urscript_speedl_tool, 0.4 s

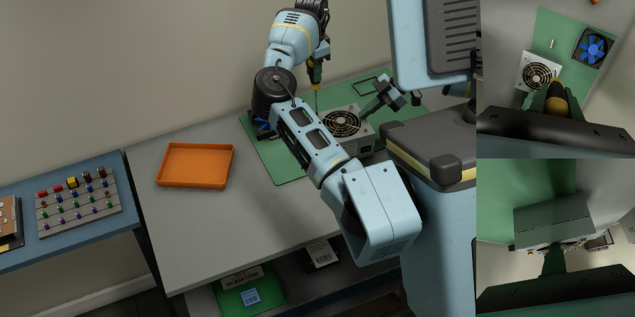R 234 1122 1231, -78 60 -19, 24 0 -97, 0. L 92 968 1251, 1 100 1, -39 0 92, 31. Base. Camera 1235, -9 71 69, 99 13 0

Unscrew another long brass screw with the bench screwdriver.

speedl(in_tool([0.000, 0.000, 0.000, 0.00, 0.00, 0.00]), a=5) # right
rq_move(254) # right
speedl(in_tool([-0.001, 0.010, -0.002, 0.02, 0.00, 2.00]), a=5) # left
rq_move(255) # left
set_base([0.000, 0.000, 0.000])
